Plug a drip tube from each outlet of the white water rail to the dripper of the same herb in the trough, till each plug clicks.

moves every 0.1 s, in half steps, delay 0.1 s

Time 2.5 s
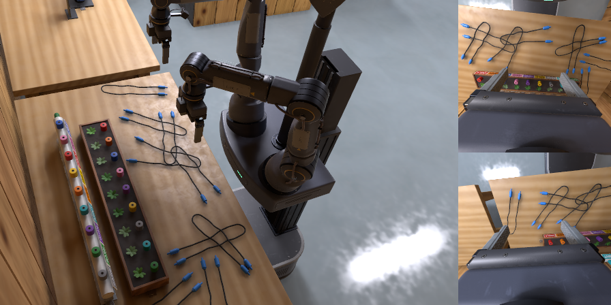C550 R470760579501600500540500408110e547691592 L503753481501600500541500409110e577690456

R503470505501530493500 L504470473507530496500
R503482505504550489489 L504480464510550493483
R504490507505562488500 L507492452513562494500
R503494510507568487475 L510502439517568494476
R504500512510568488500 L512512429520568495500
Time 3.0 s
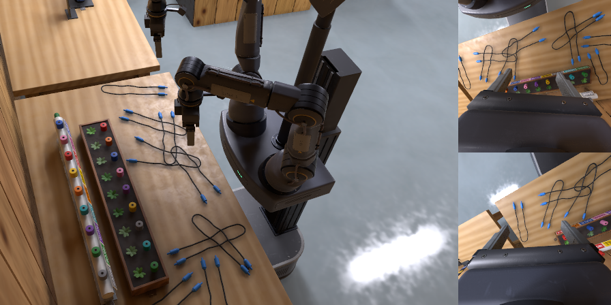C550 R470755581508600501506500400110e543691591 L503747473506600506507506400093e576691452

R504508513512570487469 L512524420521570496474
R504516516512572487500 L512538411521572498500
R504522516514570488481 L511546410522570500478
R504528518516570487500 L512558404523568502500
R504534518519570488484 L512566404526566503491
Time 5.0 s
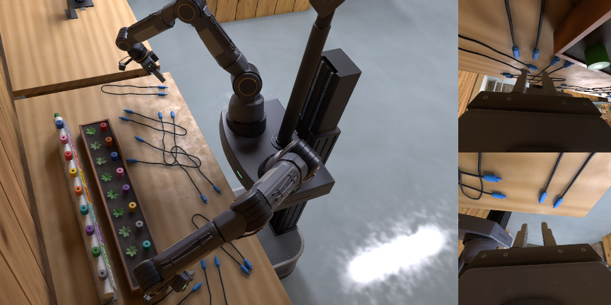C550 R472811599559580506466519592028e496711582 L510821395545577546428501569030e548747406

R503542505531540495500
R502536504521524496500
R501532502511510499500
R501520502 L501498502
hold
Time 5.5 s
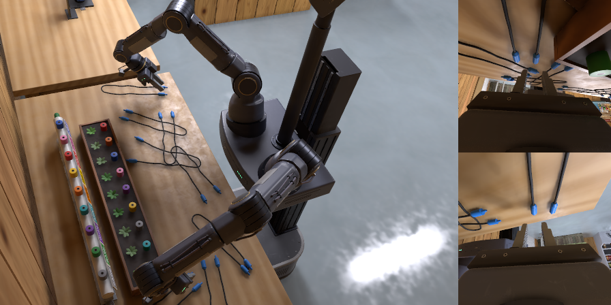C550 R472822600564576506491500600028e486720580 L511822395545577546428500570030e547748406

R503500501498500501500
hold
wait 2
R502498499 L503498501
R502496499
hold
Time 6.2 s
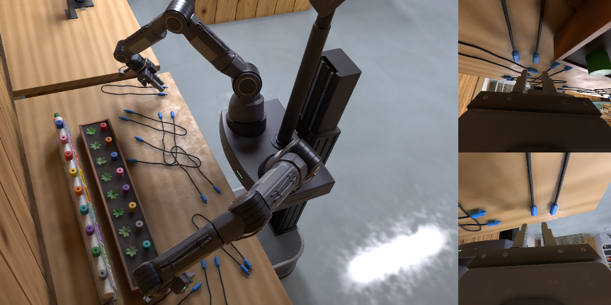C550 R472822600564577506491500600028e486720580 L511822395545577546428500570030e547748406

R503498501 L503498501
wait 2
L503516501
L503534501501502502500
L503540501
L502534499500500500500
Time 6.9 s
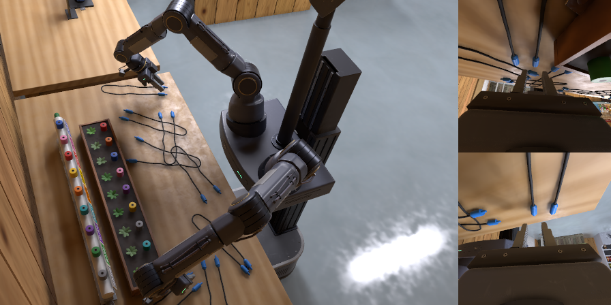C550 R472822600564577506491500600028e486720580 L511826395545577546429500570030e547750405

L502526499
L501516502
L501506502
hold
L503500501
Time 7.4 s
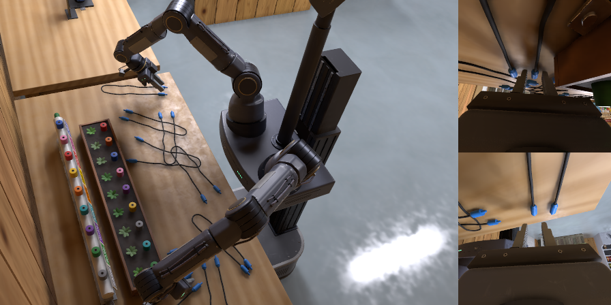C550 R472822600564577506491500600028e486720580 L511832395545577546429500570030e545754405

L503500501500500500470
hold
hold
hold
hold
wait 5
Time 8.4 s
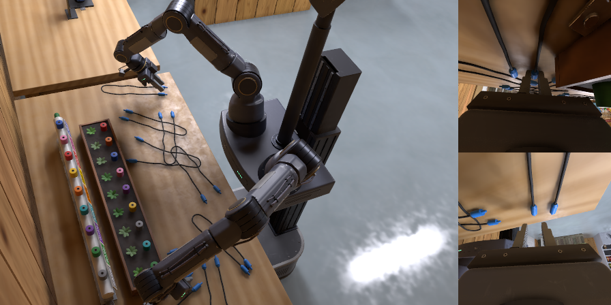C550 R472822600564577506491500600028e486720580 L511832395545577546429500570013e545755405

hold
hold
L496480491499500503500
L490460480494500505500
L487442475476498510500
L487432475458498514500
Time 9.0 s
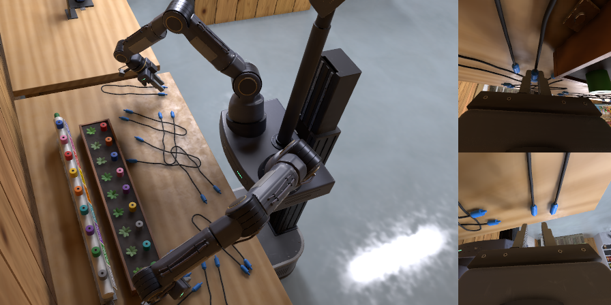C550 R472822600564577506491500600028e486720580 L509827392543580543429501570013e545753406

L491430482445496521500
L497434490439492526500
L500438500437490530500
L501444506437486530500
L499450512437482530500
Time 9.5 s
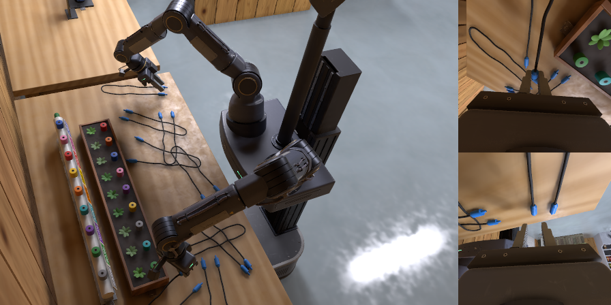C550 R472822600564577506491500600028e486720580 L507809389521598495421520559013e559720415

L499458516439482530500
L494464519441478534500
L492470520445476537500
L488476520445474539500
L479482520448474539500
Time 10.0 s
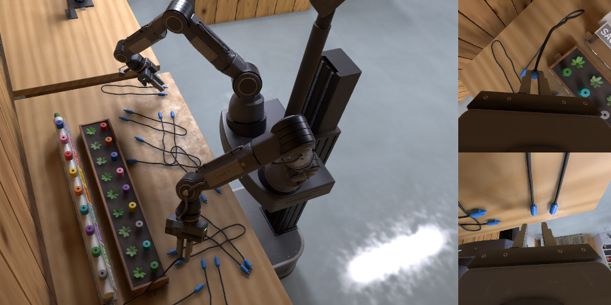C550 R472822600564577506491500600028e486720580 L505799394497583444406517530013e567701433

L454492521459474534500
L431502519471478526500
L430520508487486513500
L439536499496496504500
L459538494
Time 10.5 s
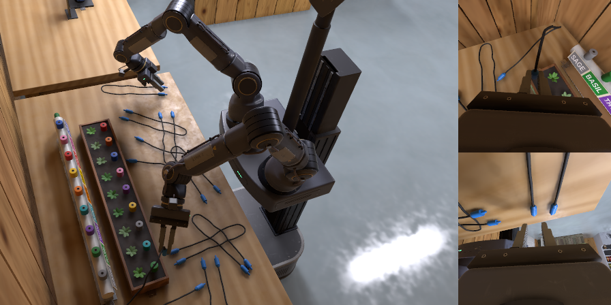C550 R472822600564577506491500600028e486720580 L490801398493563423400500510013e550705442

L474532493
L488518495
hold
hold
hold
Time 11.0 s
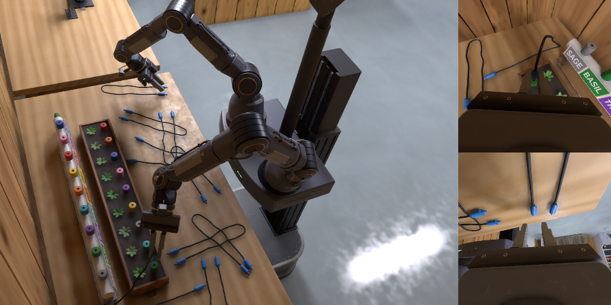C550 R472822600564577506491500600028e486720580 L485806397492563423401500510013e542711442

hold
hold
hold
hold
hold
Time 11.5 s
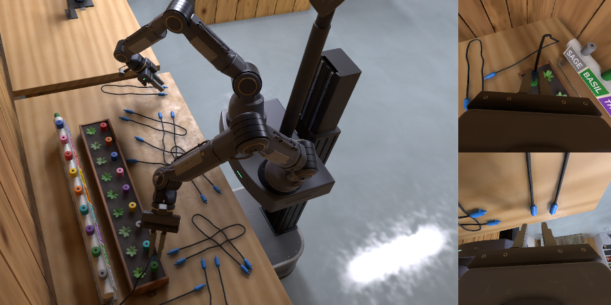C550 R472822600564577506491500600028e486720580 L485806397492563423401500510013e542711442

hold
R502518499502502499500 L501512497
R500536500 L500526496
R500540500 L500528496
R503534501 L504522498
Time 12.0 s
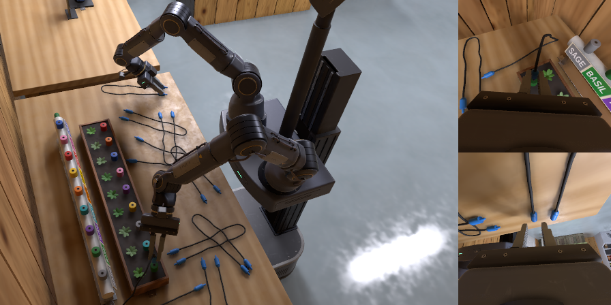C550 R471827600564576506492500600028e484723580 L484810396492563423401500510013e540713442

R503524501 L504520500
R502514499 L503522501
R502506499 L503530501504500500500
R502502499500500500472 L502540504511500499500
L503546505513500498500
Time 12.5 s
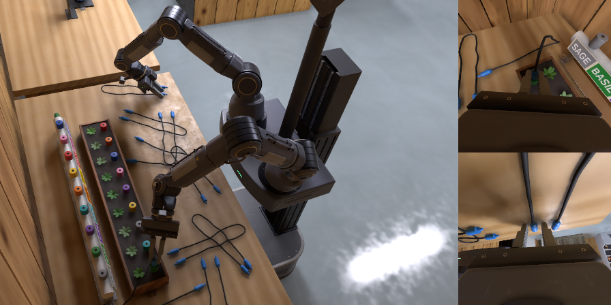C550 R472832600564576506492500600029e481727580 L484814396492562422400499510013e537716442

L503552505514502497500
L504546507
L503544505
L504530504511502499500
L504516503506502499500e504504489
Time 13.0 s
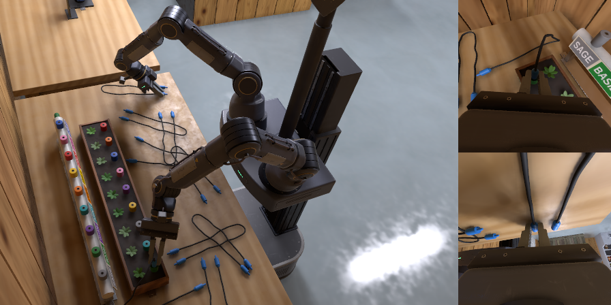C550 R472832600564576505492500600013e481728579 L484815396492562422400500509013e536717442

L503506501503502501500
L503496501500500500500
L503494501
hold
hold
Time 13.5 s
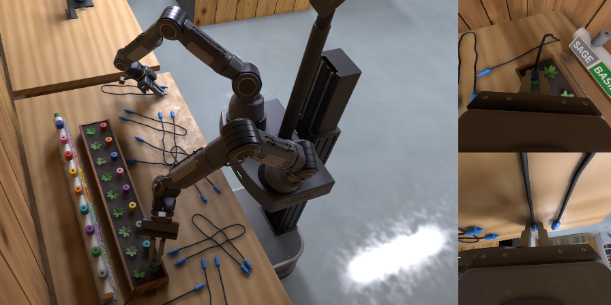C550 R472832600565576506492499600013e481728580 L484815396492563422400500510013e537717441

R485484496499500503500 L503498501500500500516
R465468493499500507500 L501500502
R448452486497500517500
R435440477497500530500 L502498504
R428432464495500547500e555430504 L504496503
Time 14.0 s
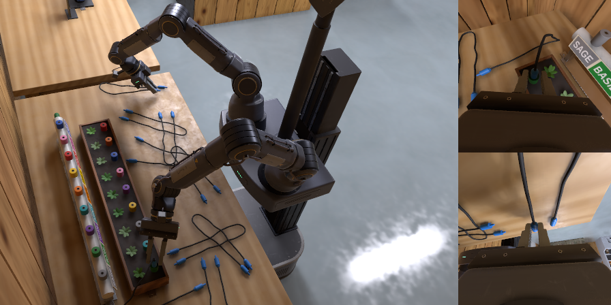C550 R462825598557582505492500600013e483724579 L484815397493563422400500510029e537716441

R425428453494500564500 L505492506
R431432443490498570500 L507480519501498502500
R434436435485496572500 L507466528503494505500
R441444427483494573500 L510466524507480519500
R450454422484492571500 L513476516513462531500
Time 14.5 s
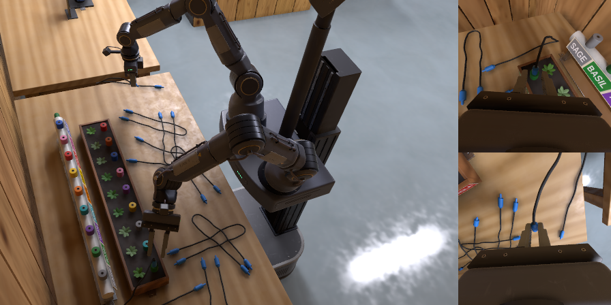C550 R442807584500600497489503599013e504703580 L485810401493564423400496506029e539713443

R453460416485490572500e564466502 L513482509516450541500
R458466416488490573500e544476494 L514484506517442543500
R462474416489490572500e521492507 L515488504515440544500
R466482419491488567500 L516490501513440540500
R468490409494486550500 L517490498513438538500
